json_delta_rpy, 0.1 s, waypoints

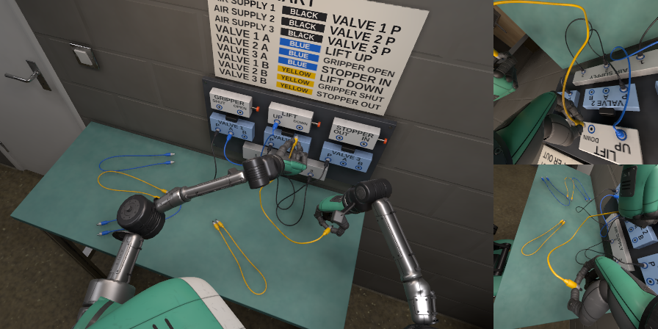R 523 -208 221, -26 -21 -94, 45 84 -31, 1, tips 18 35 106, 18 57 107, 7 45 63, -10 43 56, -22 42 51. L 695 -45 338, 100 -1 0, 0 58 81, 3, tips 15 -39 124, 24 -57 125, 6 -57 125, -10 -43 56, -22 -42 51. Base. Camera 50 -138 1104, 56 20 -80, 34 -94 -1

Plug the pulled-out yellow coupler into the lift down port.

{"right": {"position": {"x": 0.1, "y": -0.6, "z": 0.6}, "rotation": {"roll": 0.3, "pitch": -0.3, "yaw": -0.4}, "grip": 0.00, "thumb": {"thumb_x": 1.1, "thumb_y": 8.7, "thumb_z": -4.2}, "index": {"index_x": 2.1, "index_y": -7.6, "index_z": -3.9}, "middle": {"middle_x": 0.0, "middle_y": -0.8, "middle_z": 0.7}, "ring": {"ring_x": -0.1, "ring_y": 0.2, "ring_z": -0.3}, "little": {"little_x": 0.7, "little_y": -0.8, "little_z": 0.6}}, "left": {"position": {"x": 18.8, "y": 6.7, "z": 2.0}, "grip": 0.00, "thumb": {"thumb_x": 1.7, "thumb_y": -15.8, "thumb_z": -5.9}, "index": {"index_x": -2.2, "index_y": 9.3, "index_z": -3.6}, "middle": {"middle_x": 0.1, "middle_y": 7.4, "middle_z": -3.2}, "ring": {"ring_x": -0.1, "ring_y": -0.2, "ring_z": -0.1}, "little": {"little_x": 0.4, "little_y": 0.0, "little_z": -0.1}}, "base": {"forward": -0.3, "left": 0.0, "turn_left": 0.0}}
